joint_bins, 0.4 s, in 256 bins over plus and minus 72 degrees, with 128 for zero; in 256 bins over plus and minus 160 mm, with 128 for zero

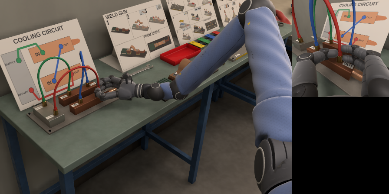R joints -1 111 -56 106 50 -15 -171, 674 -848 71, 98 -13 -12, -13 -99 2, 7, tips 0 -17 158, 15 10 160, -15 16 159. Torso joints 583. Base. Camera 362 337 856, 7 -83 -56, -99 -11 5

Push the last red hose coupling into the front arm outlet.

128 127 128 128 128 128 128 0 128 132 125 128 124 126 128 124 126 128 128 128 128
